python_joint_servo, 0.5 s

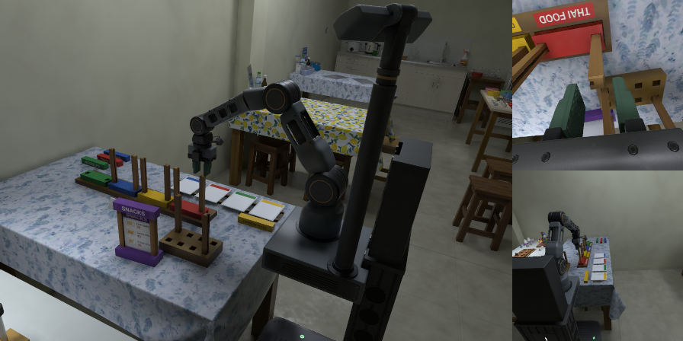R joints 3 31 93 0 57 85, 549 -30 232, -1 0 -100, -100 -3 1, 34. Torso joints 553. Base. Camera -141 1045 839, 36 -83 -42, -90 -43 8
arm.servo_j([0.061, 0.539, 1.621, 0.000, 0.987, 1.475])
arm.gripper.move(0.034)
torso.move(0.553)
base.move(0.000, 0.000, 0.000)

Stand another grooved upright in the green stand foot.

arm.servo_j([-0.017, 0.422, 1.732, 0.004, 0.996, 1.225])
